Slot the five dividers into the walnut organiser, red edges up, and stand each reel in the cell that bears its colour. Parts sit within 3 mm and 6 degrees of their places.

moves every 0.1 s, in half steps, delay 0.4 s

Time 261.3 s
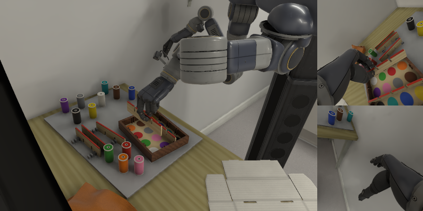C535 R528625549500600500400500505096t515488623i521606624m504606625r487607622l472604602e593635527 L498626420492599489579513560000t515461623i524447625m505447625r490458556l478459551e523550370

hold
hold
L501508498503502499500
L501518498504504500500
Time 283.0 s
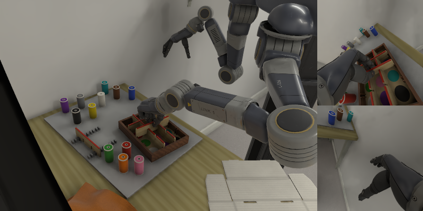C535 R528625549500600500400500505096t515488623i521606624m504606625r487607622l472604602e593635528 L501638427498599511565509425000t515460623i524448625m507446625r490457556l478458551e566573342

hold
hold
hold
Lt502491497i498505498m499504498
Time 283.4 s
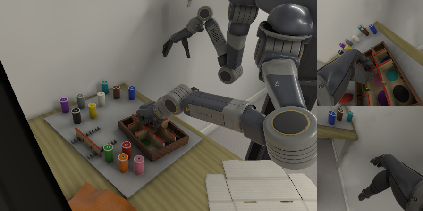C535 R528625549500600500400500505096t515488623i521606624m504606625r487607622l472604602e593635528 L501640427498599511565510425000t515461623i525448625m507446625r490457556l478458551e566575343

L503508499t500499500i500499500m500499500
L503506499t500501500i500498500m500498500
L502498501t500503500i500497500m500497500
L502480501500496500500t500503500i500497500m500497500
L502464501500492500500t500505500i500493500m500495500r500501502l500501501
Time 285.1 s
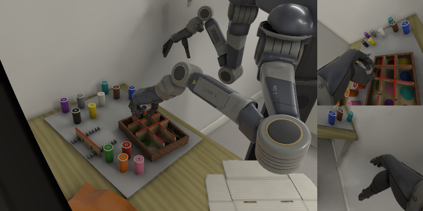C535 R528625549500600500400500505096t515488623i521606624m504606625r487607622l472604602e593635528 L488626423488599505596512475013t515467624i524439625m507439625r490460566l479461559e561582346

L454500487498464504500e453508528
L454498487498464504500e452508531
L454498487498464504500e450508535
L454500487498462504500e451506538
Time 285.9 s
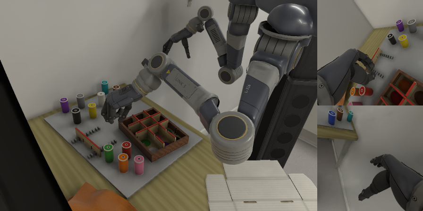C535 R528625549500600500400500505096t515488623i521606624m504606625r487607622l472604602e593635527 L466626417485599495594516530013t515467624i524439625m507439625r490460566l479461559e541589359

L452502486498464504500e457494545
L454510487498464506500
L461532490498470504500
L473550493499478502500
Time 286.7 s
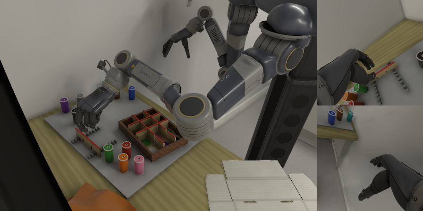C535 R528625549500600500400500505096t515488623i521606624m504606625r487607622l472604602e593635527 L447634411486598485568520570013t515467624i524439625m507439625r490460566l479461559e525590377

hold
hold
L503512499t500497500i500505500m500504500e499500502
L504524500e501504503
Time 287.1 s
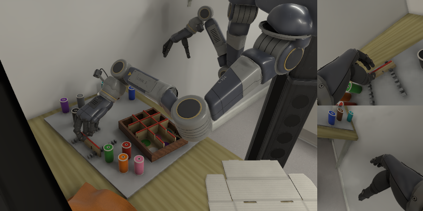C535 R528625549500600500400500505096t515488623i521606624m504606625r487607622l472604602e593635527 L447638411486598485568520570013t515467624i524439625m507439625r490460566l479461559e525593379

L504520500i500505500m500505500
L503508499t500497501i500505500m500505500
Li500505500m500505500
Lt500497500i500505500m500505500
Lt500499500i499502500m500501500
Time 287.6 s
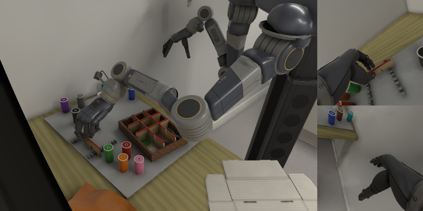C535 R528625549500600500400500505096t515488623i521606624m504606625r487607622l472604602e593635527 L447642411486598485568520570006t515465624i524443625m507443625r490460566l479461559e526593379

L502498501502500496500t501491497i498504498m499503498r500500499l500500499
L500494500505500493500t502483494i498507497m499506496r500500497l500500497
L500488500507500494500t502478491i498510495m499509495l501500497
L503470499506500496500m499509495r500500497
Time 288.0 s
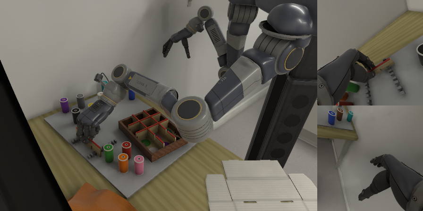C535 R528625549500600500400500505096t515488623i521606624m504606625r487607622l472604602e593635527 L447642411486598485568520570001t515463625i524447626m507447626r490460566l479461559e526593379

L504452500i497511496m499510495r500500497l501499497
L506428501501504498500i497510496e493468486
L514414502501510498500r500500497e497462477
L530434502503522499500r500500497l500500498e513476464
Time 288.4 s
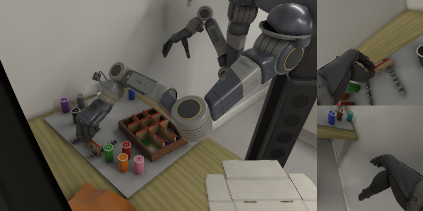C535 R528625549500600500400500505096t515488623i521606624m504606625r487607622l472604602e593635527 L447640411490599489569515571000t515461624i524447625m507447625r490460563l479461557e525592378

L542464503501532498500
L547484503500536500500
L547494503500538500500r500499498l500499498
L547500503500538500500
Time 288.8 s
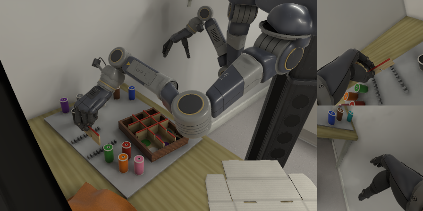C535 R528625549500600500400500505096t515488623i521606624m504606625r487607622l472604602e593635527 L449624412490599491573514567000t515461624i524448625m506447625r490460560l479460554e526586373

L548500505500536500500e549504458
L548498505500536500500r499499499l500499499e550500460
L546498505501536498500e552498461
L546500505501536498500
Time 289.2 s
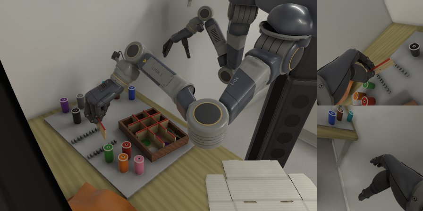C535 R528625549500600500400500505096t515488623i521606624m504606625r487607622l472604602e593635527 L459622412488599494589513544000t515461624i524448625m507447625r490459558l479460552e536588363

L546500505500538500500r500498499
L548498505502538501500
L549498504502536501500
L547498503500536500500e555486474
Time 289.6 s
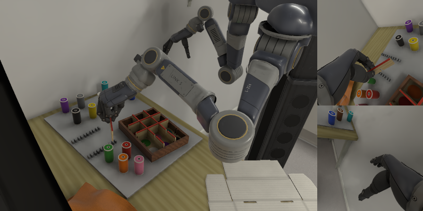C535 R528625549500600500400500505096t515488623i521606624m504606625r487607622l472604602e593635527 L470622414487599497598513515000t515461624i524448625m507447625r490458556l478459551e547588354

L546498505501536498500e552480475
L546500505501536498500e551478478
L546500505500536500500
L548498505500538500500
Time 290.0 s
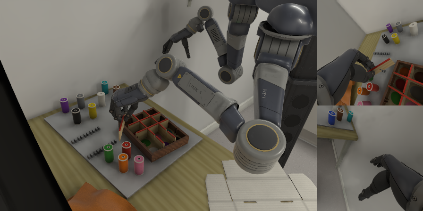C535 R528625549500600500400500505096t515488623i521606624m504606625r487607622l472604602e593635527 L479622414486599501599514490000t515461624i524448625m507447625r490457556l478459550e560587348

L546498505500538500500
L546498505500536500500
L546500505501536498500
L546500505501538498500
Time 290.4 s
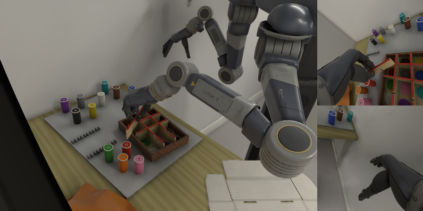C535 R528625549500600500400500505096t515488623i521606624m504606625r487607622l472604602e593635527 L489622416488599504592513463000t515461624i524448625m507447625r490457556l478459550e572582343

L546502505500538500500
L544510504500534500500
L537520505500530500500
L524528504500520500500
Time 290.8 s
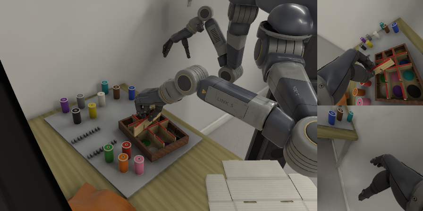C535 R528625549500600500400500505096t515488623i521606624m504606625r487607622l472604602e593635527 L500622417490599508576513436000t515461624i524448625m507447625r490457556l478459550e581577341

L510526502e506510502
L504516500
hold
hold
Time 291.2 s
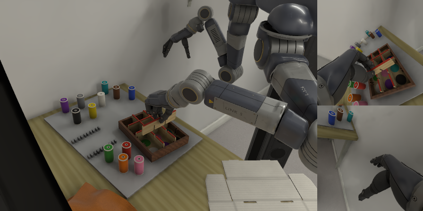C535 R528625549500600500400500505096t515488623i521606624m504606625r487607622l472604602e593635527 L508625418492599510561513422000t515461624i524448625m507447625r490457556l478459550e586580342

hold
hold
hold
L501500503
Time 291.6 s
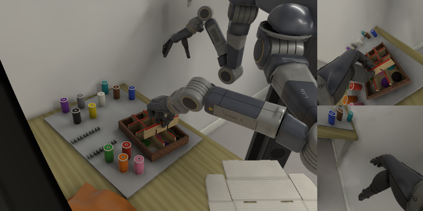C535 R528625549500600500400500505096t515488623i521606624m504606625r487607622l472604602e593635528 L508628417492599510560513421000t515461624i524448625m507447625r490457556l478459550e587580342

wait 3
L501508503496498498500
L500520504493498497500
L500522504494498498500
L501520503
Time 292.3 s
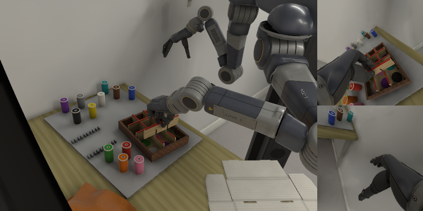C535 R528625549500600500400500505096t515488623i521606624m504606625r487607622l472604602e593635527 L508628418492599510560513421000t515461624i524448625m507447625r490457556l478459550e586580342

L503516499
L503516499499500502500
L502512501
L502510501
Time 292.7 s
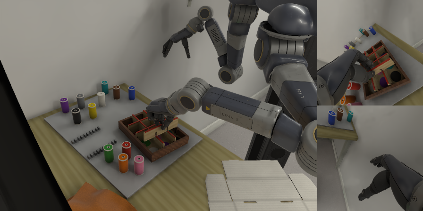C535 R528625549500600500400500505096t515488623i521606624m504606625r487607622l472604602e593635528 L508632418494600507562509422000t515461624i524448625m507447625r490457556l478459550e584581342

L502510501
L502506501
L502502501
L502502501
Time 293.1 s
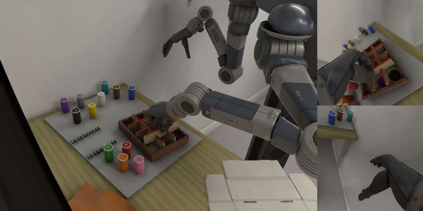C535 R528625549500600500400500505096t515488623i521606624m504606625r487607622l472604602e593635527 L508635418493600507562509422000t515461624i524448625m507447625r490457556l478459550e584582343

hold
hold
L504508502495500502500
L505514504490500502500e488494497
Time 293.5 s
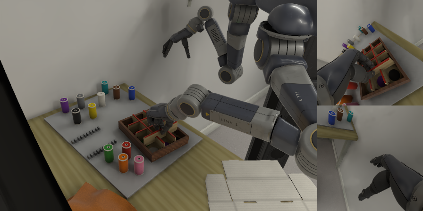C535 R528625549500600500400500505096t515488623i521606624m504606625r487607622l472604602e593635527 L508636418493600507562509422000t515461624i524448625m507447625r490457556l478459550e585583343

L505516504493500501500
L504516502
L502514501
L502512501
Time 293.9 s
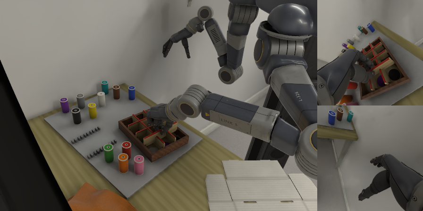C535 R528625549500600500400500505096t515488623i521606624m504606625r487607622l472604602e593635528 L508638418492600503562507422000t515461624i524448625m507447625r490457556l478459550e583582343

hold
hold
hold
Lt501490497i499505498m499505498
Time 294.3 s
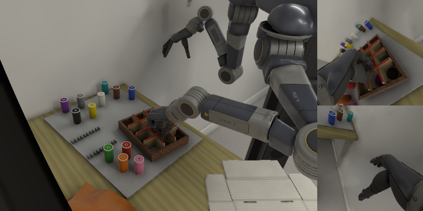C535 R528625549500600500400500505096t515488623i521606624m504606625r487607622l472604602e593635528 L508640418492600502562507422000t515461624i524448625m507447625r490457556l478459550e583583343

L502508501t500499500i500500501m500501500
L502506501t500501500i500498500m500498500
L502498501t500502500i500497500m500497500
L502478501t500503499i501493500m500496499
L501458498500496500500t500508500i500490500m500491500r500501502l500501501
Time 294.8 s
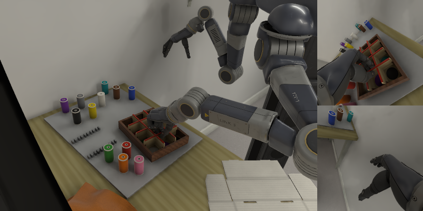C535 R528625549500600500400500505096t515488623i521606624m504606625r487607622l472604602e593635528 L508641418492600502562506422001t514462624i524447626m506447625r490457556l478459550e583584343

L491438492499492497500t501516500i500483500m500484500r500504504l500501503
L475430483500488496500i499485499m500484500r500501505l501502506
L451450468500484496500m500489500r500501503l500500504e465466496
L428478454500484496500t500504500r500499505l500501503e460476498
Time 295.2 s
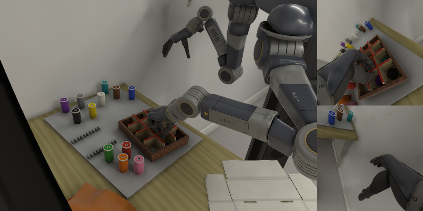C535 R528625549500600500400500505096t515488623i521606624m504606625r487607622l472604602e593635528 L508637418492600502563506422009t514466624i525441626m506442625r490457556l478459551e583582342

L421494446500486496500l500500502
L421500446500486496500
L431510453498486495500r500500502l501500502
L446518464497488497500
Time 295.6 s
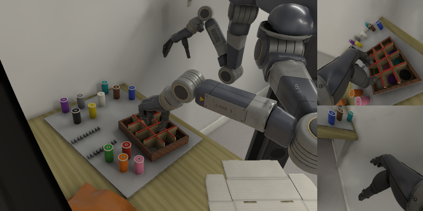C535 R528625549500600500400500505096t515488623i521606624m504606625r487607622l472604602e593635528 L498626411496600501571504429038t515480624i524426625m506426625r490459561l478460556e576575341

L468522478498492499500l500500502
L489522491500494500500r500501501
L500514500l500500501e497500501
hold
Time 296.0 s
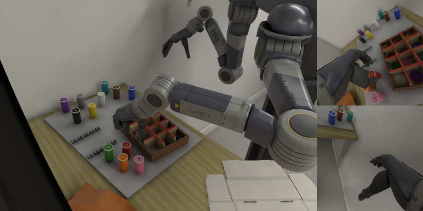C535 R528625549500600500400500505096t515488623i521606624m504606625r487607622l472604602e593635527 L482628401500600500577500437039t515481624i524426625m506426625r490459565l479461558e567576343

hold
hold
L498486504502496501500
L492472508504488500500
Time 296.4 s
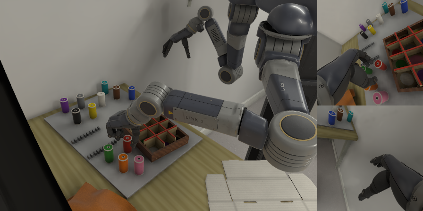C535 R528625549500600500400500505096t515488623i521606624m504606625r487607622l472604602e593635527 L480632400500600500579500439039t515481624i524426625m506426625r490460566l478461559e567576343

L471470527507480499500
L450476546509472499500
L433486560510468498500
L425494568510468498500e413494534
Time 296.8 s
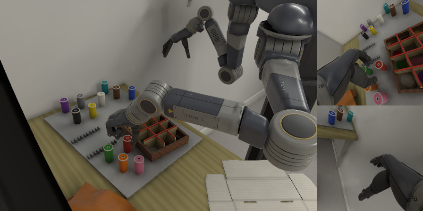C535 R528625549500600500400500505096t515488623i521606624m504606625r487607622l472604602e593635527 L479628401500600502583501444039t515481624i524426625m506426625r490460566l478461559e566575343

L424498570511468500500e411496544
L424500570511468500500e418502549
L424498570511468500500e422504556
L424500570511468500500e421506566
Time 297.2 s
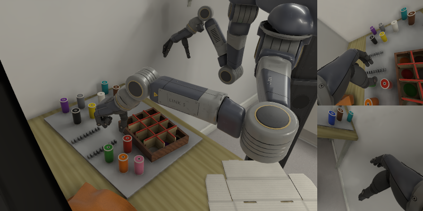C535 R528625549500600500400500505096t515488623i521606624m504606625r487607622l472604602e593635527 L463626415501599510593503465039t515481624i524426625m506426625r490460566l478461559e550574348

L425500568511468500500e428508571
L425500568511468500500e432504577
L425500568511468500500
L424500570511468500500
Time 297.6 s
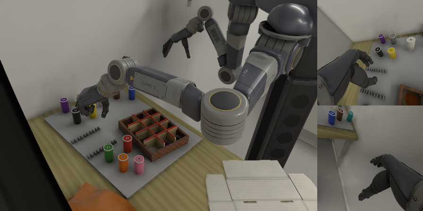C535 R528625549500600500400500505096t515488623i521606624m504606625r487607622l472604602e593635527 L446626430498598518599504488039t515481624i524426625m506426625r490460566l478461559e532574361

L424500570512468498500
L428502567512468498500
L436510557509468499500e465494607
L448516545508472501500e477496594
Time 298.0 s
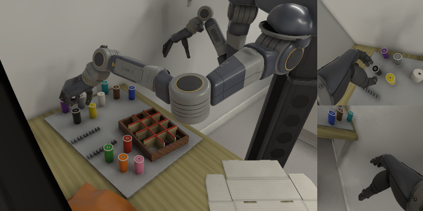C535 R528625549500600500400500505096t515488623i521606624m504606625r487607622l472604602e593635527 L429626446494596526599503512039t515481624i524426625m506426625r490460566l478461559e518575379

L470520524506480501500
L491522507504486502500
L499514497
hold
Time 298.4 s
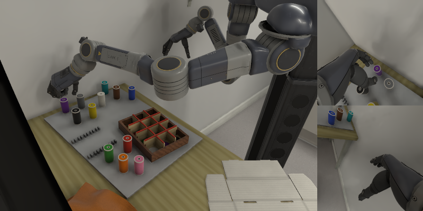C535 R528625549500600500400500505096t515488623i521606624m504606625r487607622l472604602e593635527 L415628458489594531594500533039t515481624i524426625m506426625r490460566l478461559e510574402

L503498499500500500500
hold
L503500499t500496500i500503500m500503500
L502510496t500495500i500504500m500504500
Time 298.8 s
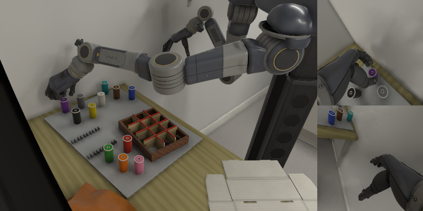C535 R528625549500600500400500505096t515488623i521606624m504606625r487607622l472604602e593635527 L414631459487594532593500537039t515481624i524426625m506426625r490460566l478461559e510576405

L502520494t500495500m500504500
L503524497t500496500i500504500m500504500
L503522499t500496500i500503500m500504500
L502514501t500496500i500504500m500504500
L503504499t500496500i500503500m500504500
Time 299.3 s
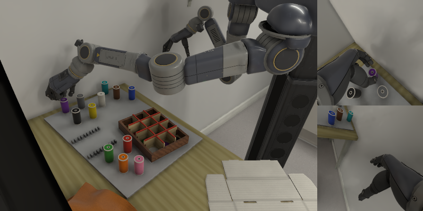C535 R528625549500600500400500505096t515488623i521606624m504606625r487607622l472604602e593635527 L414633458487594531593500537033t515477624i524429625m506429625r490460566l478461559e510577406

L503500499t500501500i500503500m500499500
Li500504500
L503498499t500494499i500501500m500502499
L503492499t501484496i499504499m500507498r500500498l501500498
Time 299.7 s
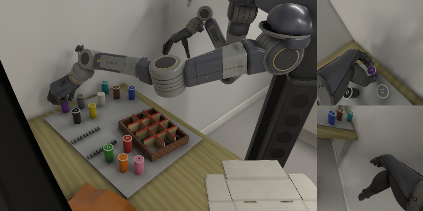C535 R528625549500600500400500505096t515488623i521606624m504606625r487607622l472604602e593635527 L414637458487594531593500537026t515474625i524433625m506433625r490460566l478461559e510579407

L504472495t502480495i499505499m500509498r500500497
L509450493t501483495i499507498l501500497
L526432485500506500500m499509497r500500497e500470454
L545426476500512500500i499508497m499510496r500500497l500500498e510468426
